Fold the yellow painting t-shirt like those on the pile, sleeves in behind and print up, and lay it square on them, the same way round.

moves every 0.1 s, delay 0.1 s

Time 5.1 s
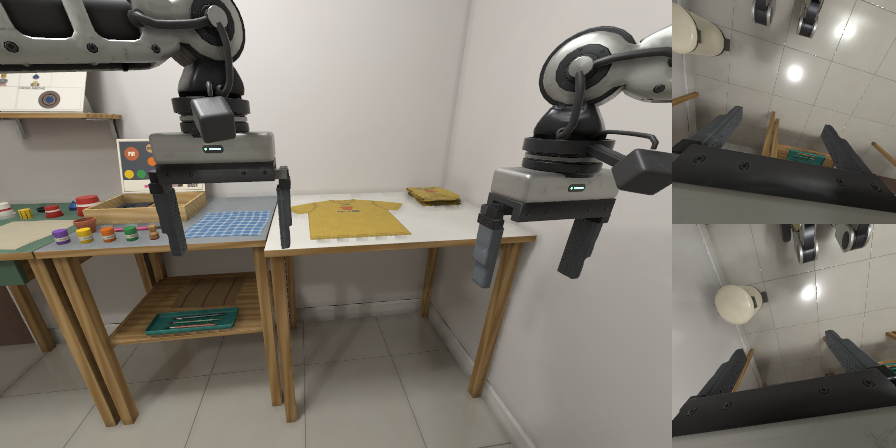C521 R553547321500600500401500483110e601495267 L465538324500600500401500483110e415496274 E490521

hold
B503500497
B512500491
B524500482
B536499472
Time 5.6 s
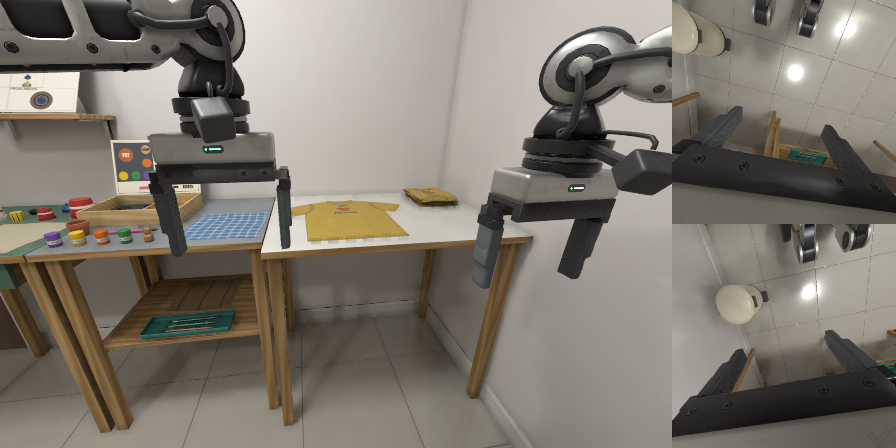C521 R553547321500600500401500483110e601495267 L465538324500600500401500483110e415496273 E490521

B546498464
R501501500 L501500501 B554498458
B560498453
B564497450
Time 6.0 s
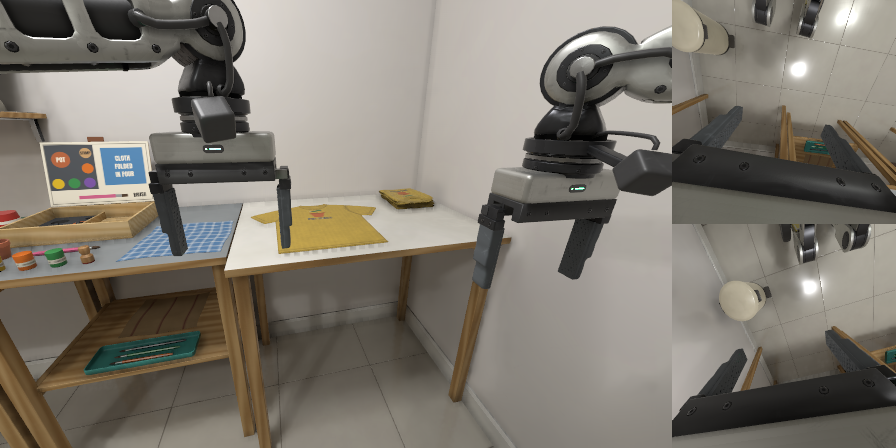C521 R553547321500600500401500483110e601495266 L466538324500600500401500483110e414496269 E490521

B565497449
B565497449
B562497451
B557497455
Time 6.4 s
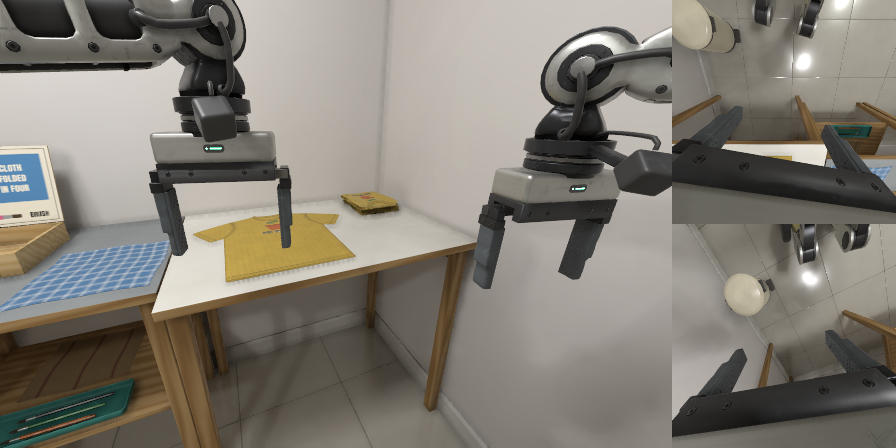C521 R553547321500600500401500483110e601495267 L466538324500600500401500483110e415496274 E490521

B549498461
B540499469
L500500499 B529499477
R500499500 B518499485
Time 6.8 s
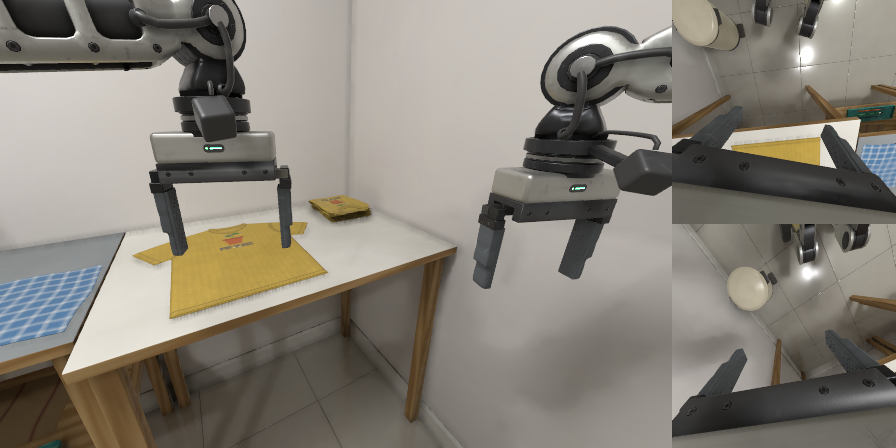C521 R553547321500600500401500483110e601495266 L466538324500600500401500483110e415496272 E490521

hold
R499499499 L499499499
hold
hold
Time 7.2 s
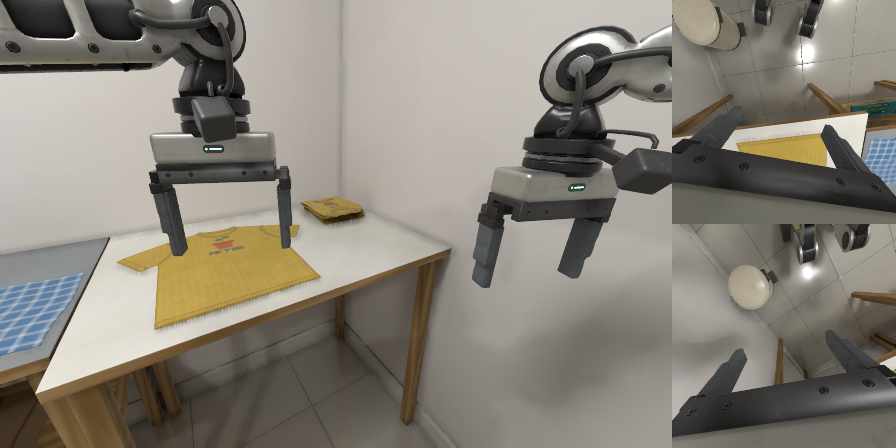C521 R553547321500600500401500483110e601495267 L465538324500600500401500483110e415496274 E490521

hold
hold
hold
B508500497
B522500492
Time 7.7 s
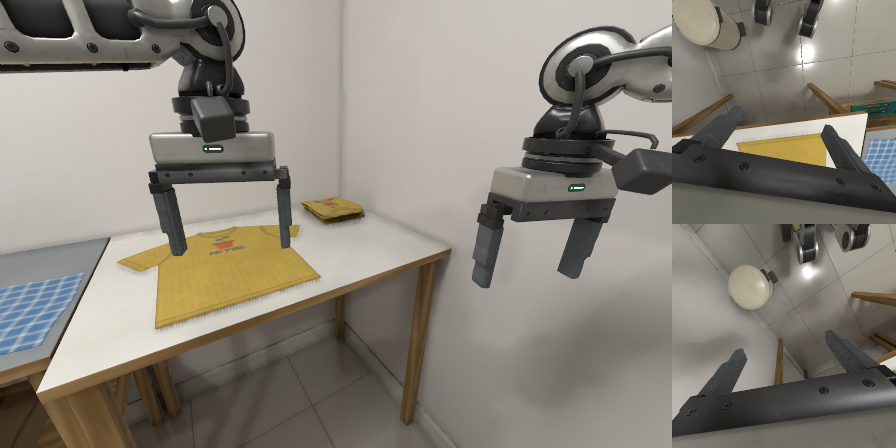C521 R553547321500600500401500483110e601494267 L465538324500600500401500483110e415496274 E490521

B537500487
B549499483
B556499480
B560499479
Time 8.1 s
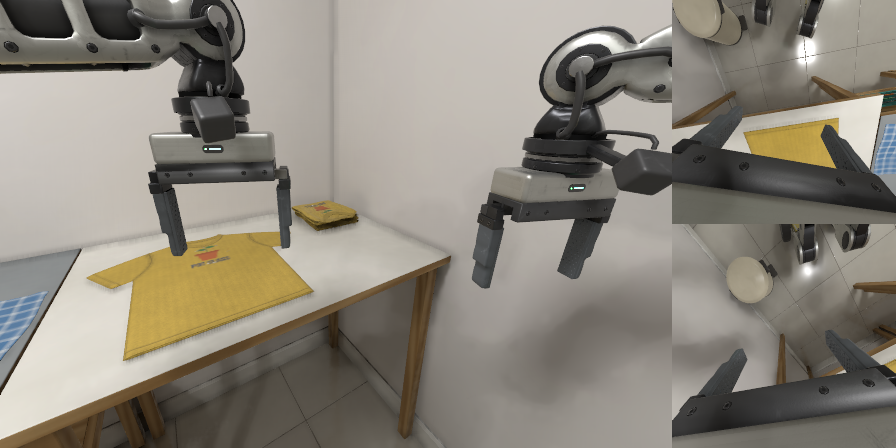C521 R553547321500600500401500483110e601495265 L465538324500600500401500483110e415496270 E490521

B559499479
B555499481
B547499483
B536499487
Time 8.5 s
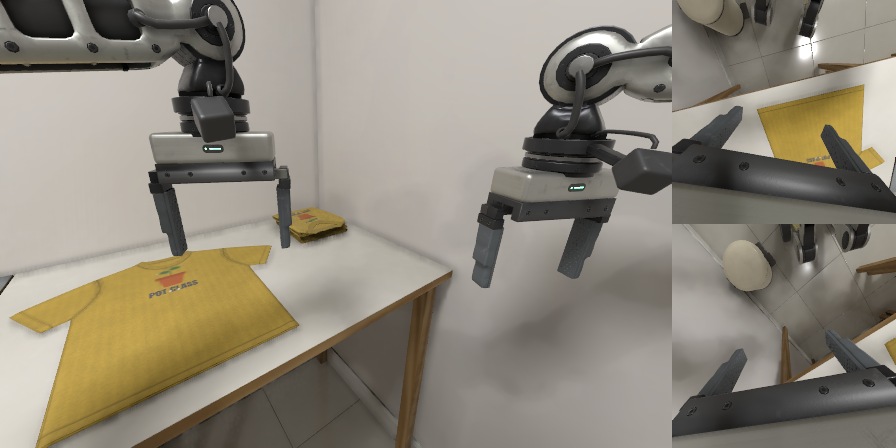C521 R553547321500600500401500483110e601494265 L465538324500600500401500483110e415496271 E490521

B522500492
B509500497
B502500500
B503500500
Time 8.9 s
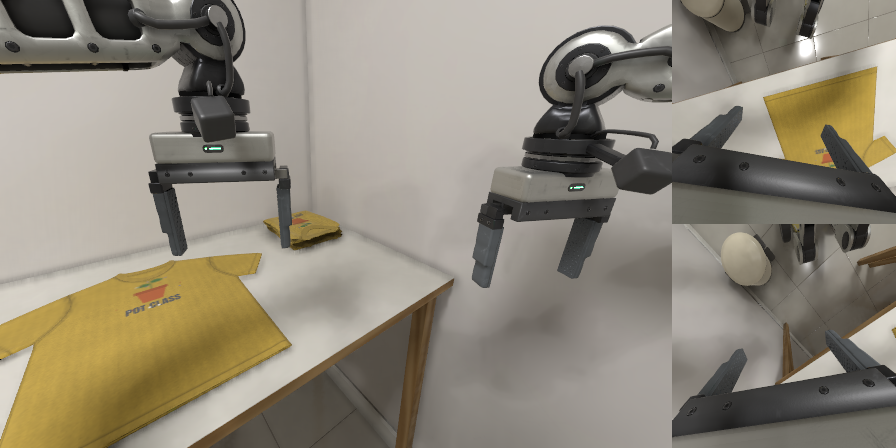C521 R553547321500600500401500483110e601494267 L465538324500600500401500483110e415496274 E490521

B506500500
B508500500
B508500500
B507500500
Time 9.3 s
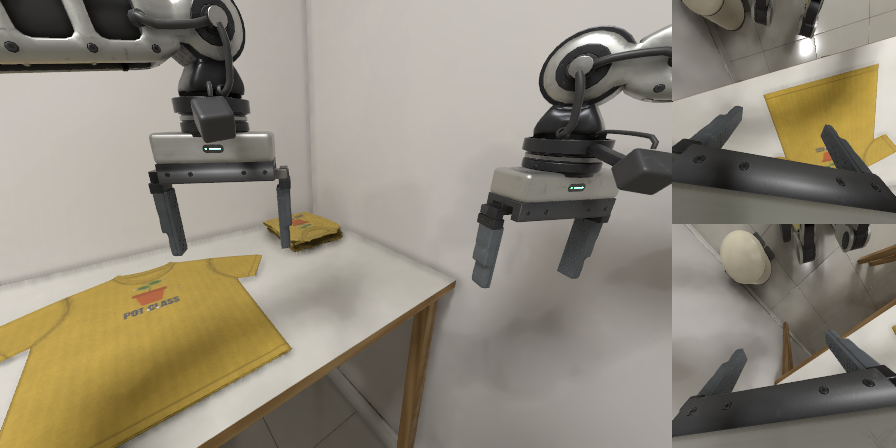C521 R553547321500600500401500483110e601494267 L465538324500600500401500483110e415496274 E490521

hold
hold
hold
hold
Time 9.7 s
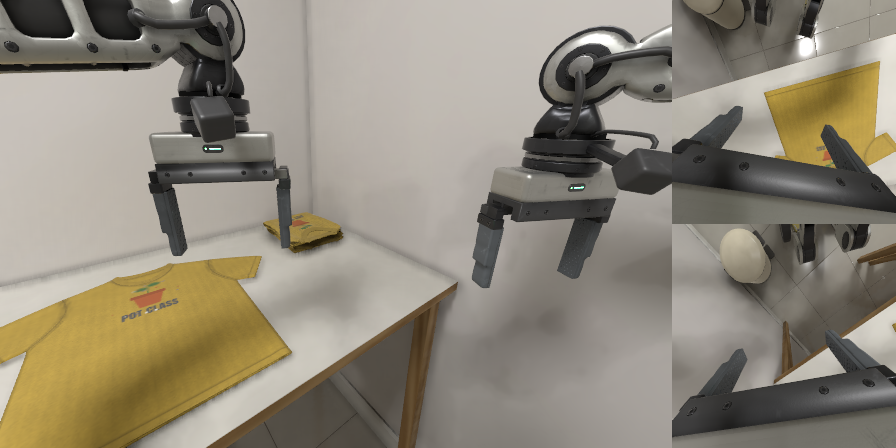C521 R553547321500600500401500483110e601494267 L465538324500600500401500483110e415496274 E490521

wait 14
B500500503
B500500516
B500500534
R499500500 L498500500 B500500549
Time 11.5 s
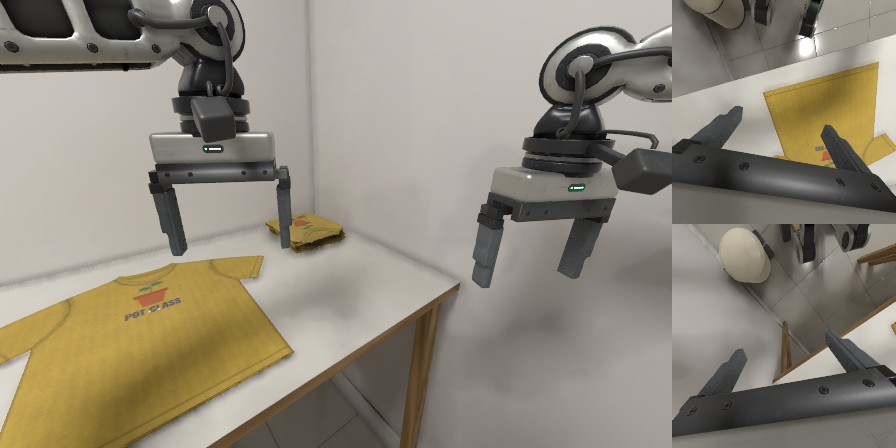C521 R553547321500600500401500483110e601495267 L465538324500600500401500483110e415496274 E490521

B500500556
R499500501 B500500553
B500500541
R500500500 B500500523
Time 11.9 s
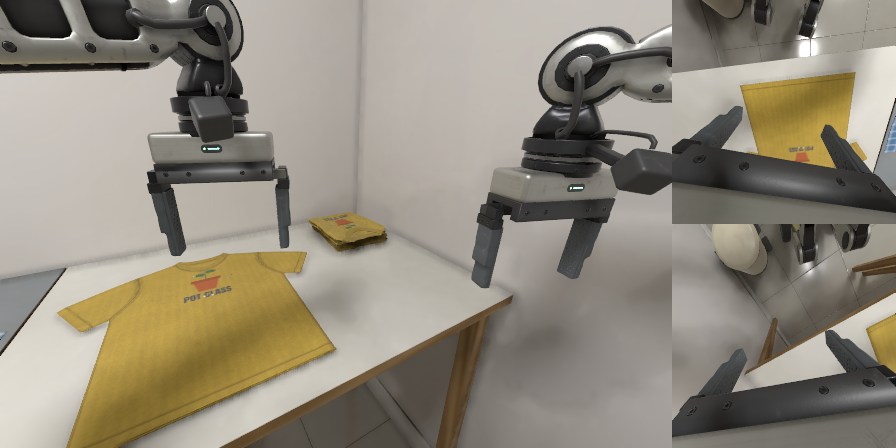C521 R553547321500600500401500483110e601494267 L465538324500600500401500483110e415496274 E490521

R501500499 L501500500 B504500507
R502500499 L502500500 B516500499
B531500498
B544500500
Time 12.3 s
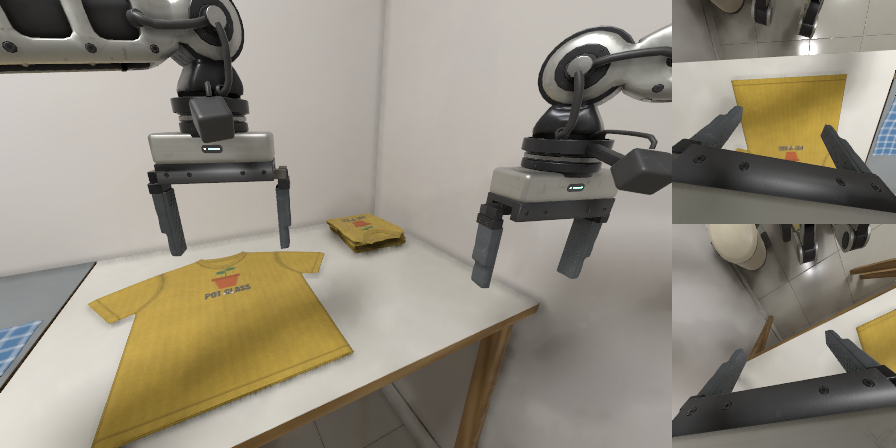C521 R553547321500600500401500483110e601495268 L465538324500600500401500483110e414496275 E490521

B553500501
B558500501
B558500500
B553500500
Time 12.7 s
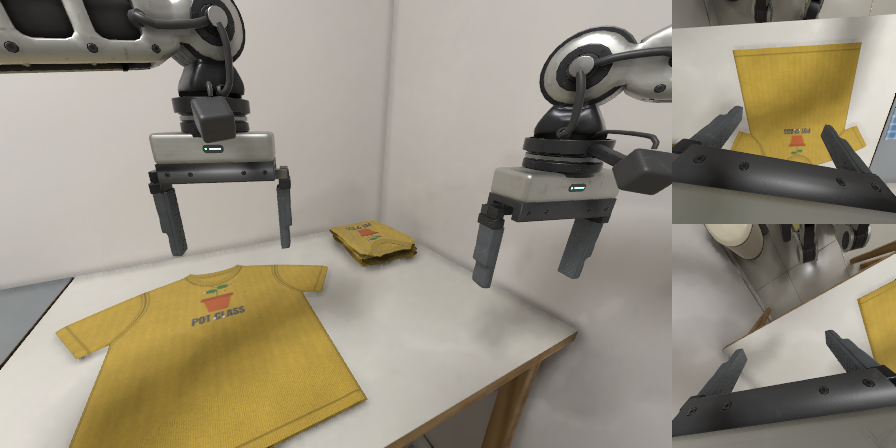C521 R553547321500600500401500483110e601495267 L465538324500600500401500483110e415496274 E490521

B544500500
B531500501
B516500501
B504500505
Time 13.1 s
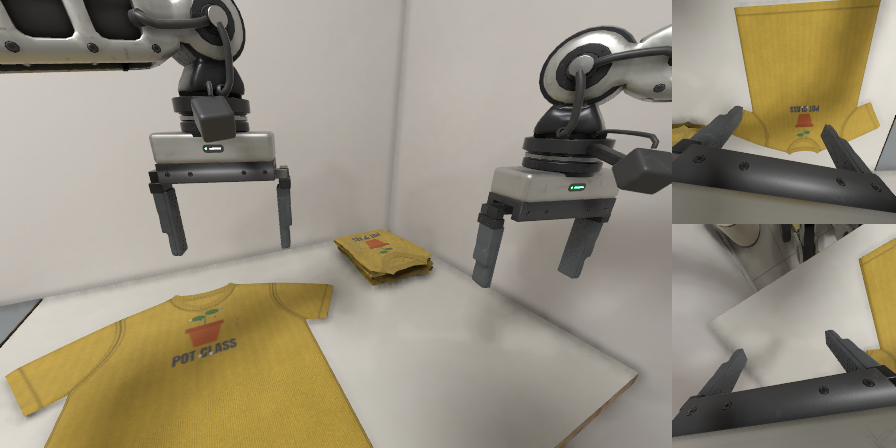C521 R553547321500600500401500483110e601494267 L465538324500600500401500483110e415496274 E490521

B500500516
B501500533
R498500501 L498501501 B504500549
L498500500 B506500560
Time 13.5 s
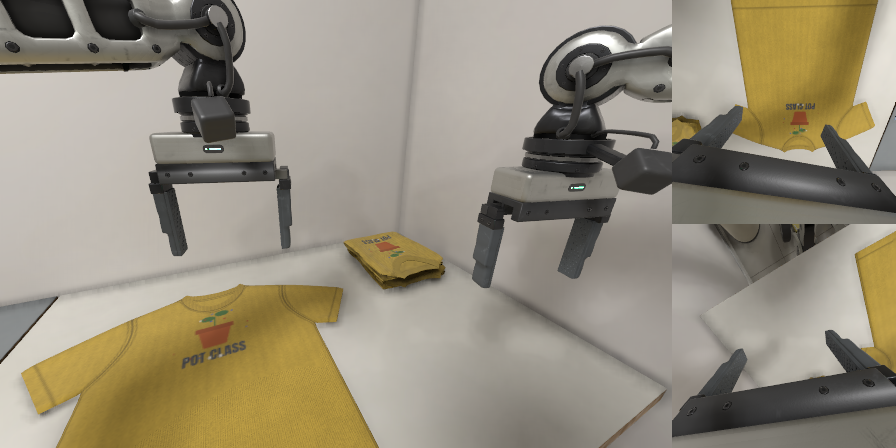C521 R553547321500600500401500483110e600495269 L465538324500600500401500483110e414496273 E490521

B506500567
B506501569
R500500500 B506501567
B506500561
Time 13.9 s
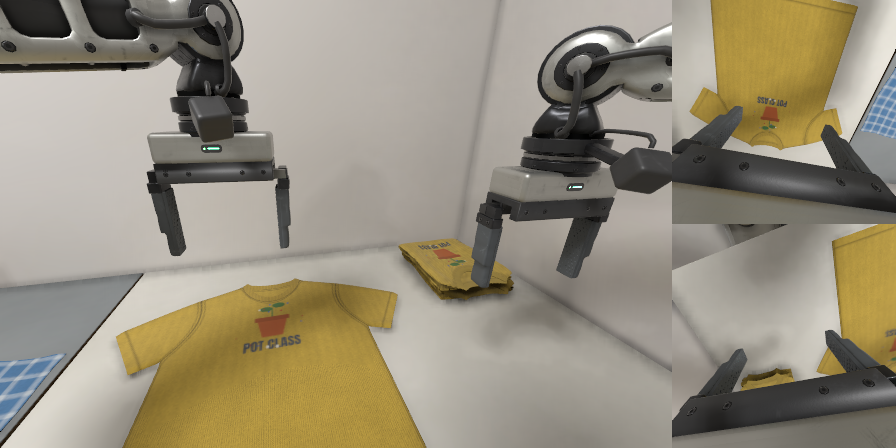C521 R553547321500600500401500483110e599494270 L465538324500600500401500483110e413496272 E490521

B505500550
B503500536
B501500520
R501500499 L501500500
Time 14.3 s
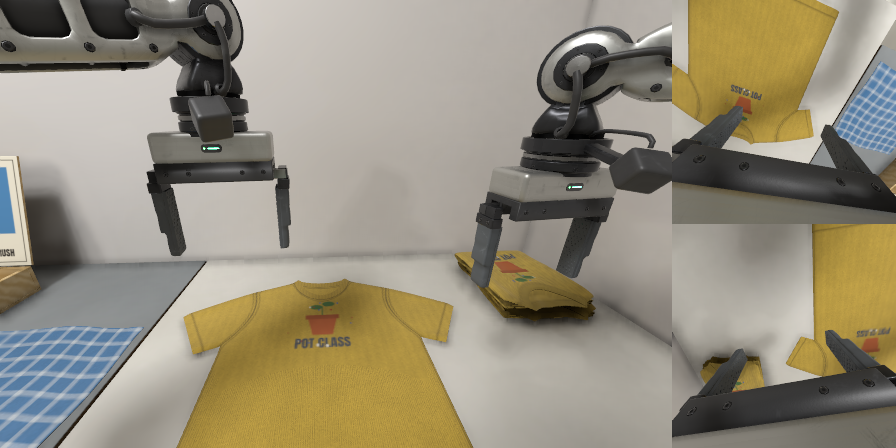C521 R553547321500600500401500483110e601494267 L465538324500600500401500483110e415496274 E490521

hold
hold
R500500500
hold
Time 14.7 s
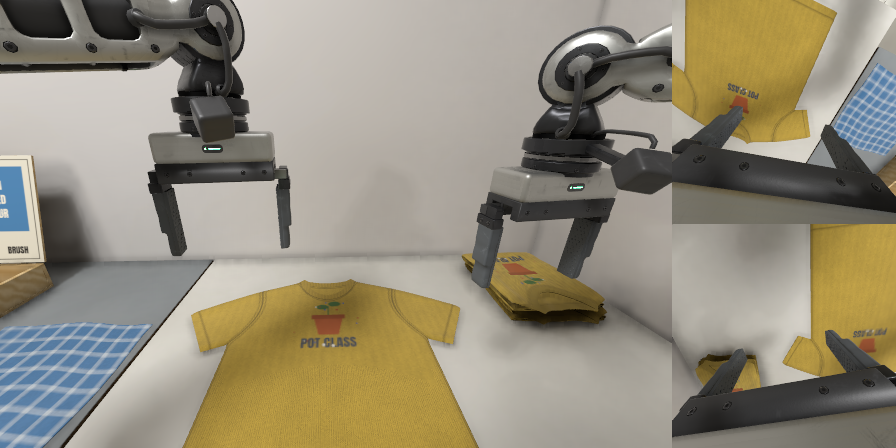C521 R553547321500600500401500483110e601494267 L465538324500600500401500483110e415496274 E490521

hold
E499508
E496531
E493560
E491579
E492578
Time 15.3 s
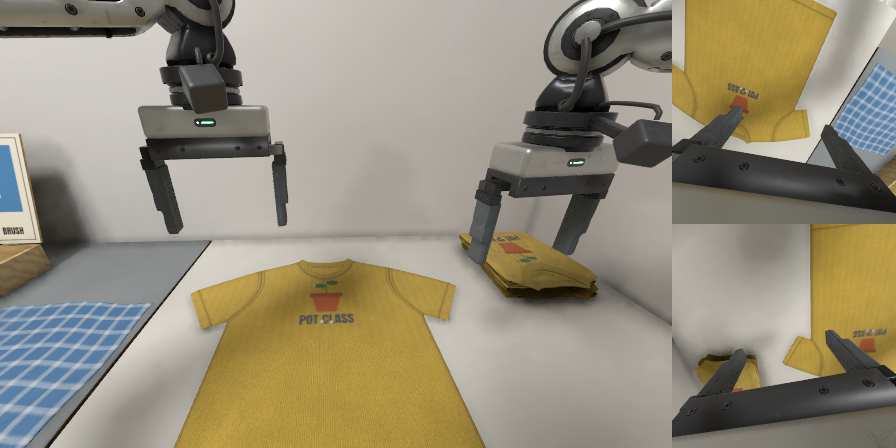C525 R552546322500600500402500482110e600493268 L464537324500600500402500482110e414495273 E490525

E494554
hold
hold
hold
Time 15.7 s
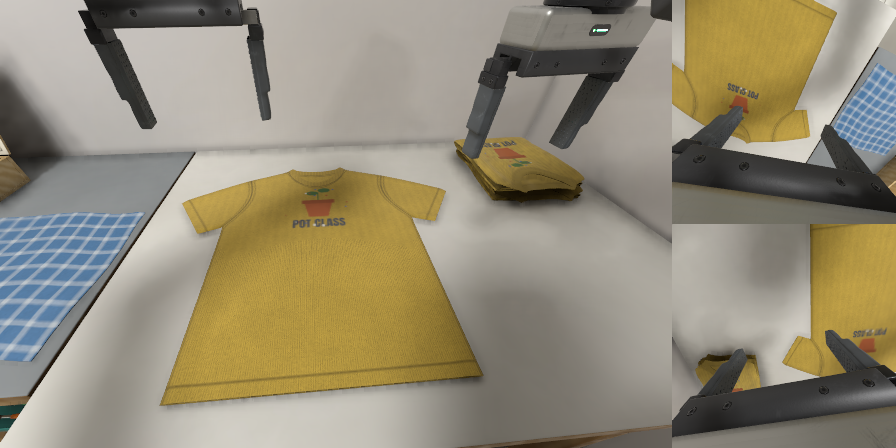C542 R549539325500600500402500479110e599487273 L461530324500600500402500479110e413488272 E488542

hold
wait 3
R500497500e500497500 L500497500e500497500
R500490500e500490500 L500490500e500490500
R500483500e500482500 L500483500e500483500
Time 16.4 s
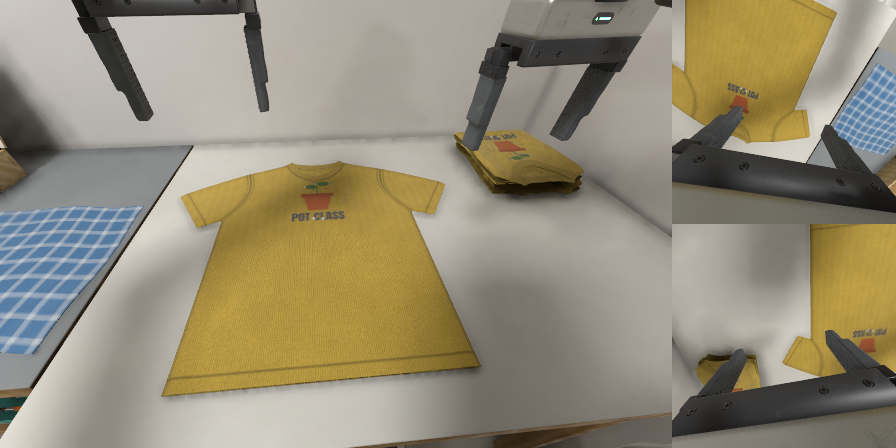C543 R549539325500600500402500479110e599487273 L461530324500600500402500479110e413488271 E488543

R500477500e500478500 L500477500e501478500
R500473500e499477499 L500473500e502477500
R500475500e499478500 L500475500e501478500
R500477500e500479500 L500477500e500479500
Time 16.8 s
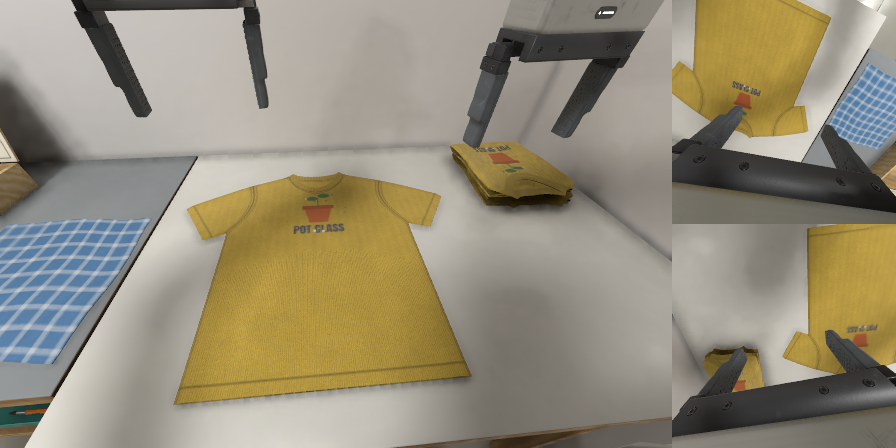C543 R549538325500600500402500479110e599486273 L461529324500600500402500479110e413488271 E488543

R500480500e500479500 L500480500e500479500
R500481500e500479500 L500481500e500479500
R500480500e500479500 L500480500e500479500
R500479500e500479500 L500479500e500479500
